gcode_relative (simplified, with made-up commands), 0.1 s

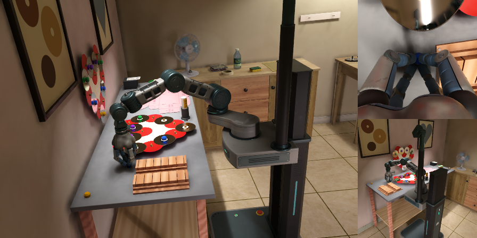R 651 62 23, 0 0 -100, -59 81 0, 13, tips 0 -16 157, 17 0 157, 0 16 157, -16 0 158. Base. Camera 390 1329 793, -1 -91 -41, -100 5 -9

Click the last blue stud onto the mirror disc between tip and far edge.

G91 G1 X-0.6 Y-0.2 Z-0.7 A0.0 B0.0 C0.0 S34.5
M100 (index) 1.2 0.0 -0.3
